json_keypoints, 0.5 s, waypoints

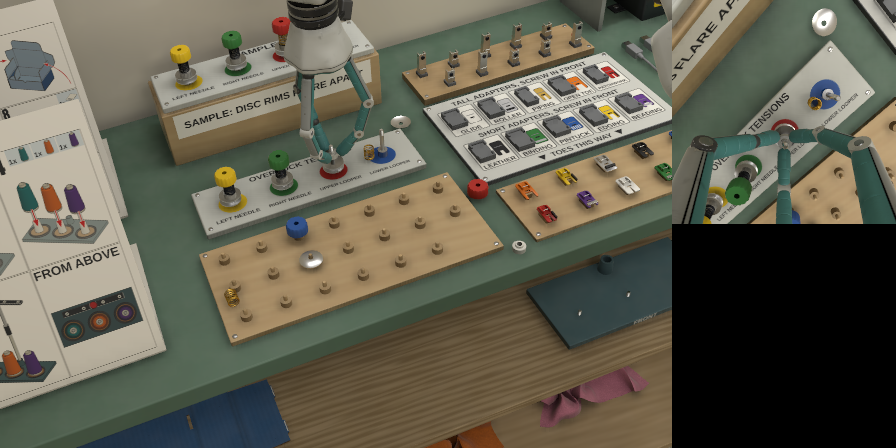R 247 -732 40, 0 0 -100, -39 92 0, 13, tips 0 -13 200, 12 7 199, -11 6 199. Base. Camera 368 112 732, -10 -71 -70, -97 22 -9
{"arm": {"points": [246.7, -732.7, 159.9, 253.1, -747.5, 39.8, 240.0, -716.9, 39.9], "thumb": [0.0, -12.5, 199.6], "index": [11.9, 6.8, 199.2], "middle": [-11.1, 6.4, 199.1]}, "base": [0.0, 0.0, 0.000]}

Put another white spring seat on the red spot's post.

{"arm": {"points": [246.7, -732.8, 148.0, 250.4, -741.6, 28.0, 242.6, -723.2, 28.1], "thumb": [0.0, -9.5, 198.1], "index": [8.0, 5.0, 198.0], "middle": [-7.5, 4.6, 198.0]}, "base": [0.0, -0.3, 0.000]}
